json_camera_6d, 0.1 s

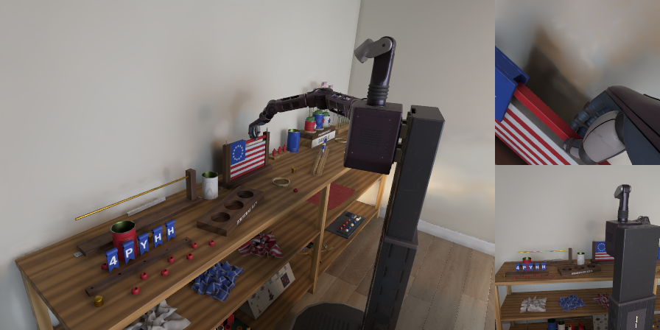R 36 -144 1702, -4 95 30, -83 -20 53, 7, tips 13 29 104, 17 49 105, 3 49 104, -10 47 101, -23 47 92. Base. Camera 701, 3 -93 -37
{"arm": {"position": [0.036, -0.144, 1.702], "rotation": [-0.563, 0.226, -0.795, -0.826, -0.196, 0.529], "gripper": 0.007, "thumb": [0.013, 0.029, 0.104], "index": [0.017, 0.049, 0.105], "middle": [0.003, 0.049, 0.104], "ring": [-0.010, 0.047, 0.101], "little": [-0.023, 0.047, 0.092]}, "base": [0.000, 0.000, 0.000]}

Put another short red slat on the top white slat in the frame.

{"arm": {"position": [0.035, -0.132, 1.708], "rotation": [-0.563, 0.225, -0.795, -0.825, -0.197, 0.529], "gripper": 0.000, "thumb": [0.013, 0.047, 0.097], "index": [0.017, 0.037, 0.100], "middle": [0.003, 0.047, 0.103], "ring": [-0.010, 0.044, 0.100], "little": [-0.023, 0.047, 0.092]}, "base": [0.000, 0.000, 0.000]}
